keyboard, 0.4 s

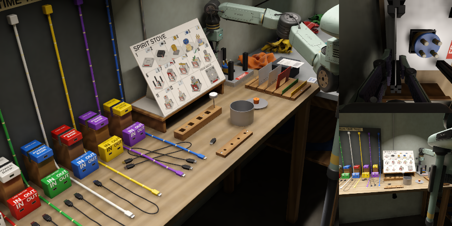R 165 742 1869, 0 100 0, 75 0 -66, 14. Base. Camera 1703, -4 49 87, 100 8 0

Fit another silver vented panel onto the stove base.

> d7 r33 s5 z10
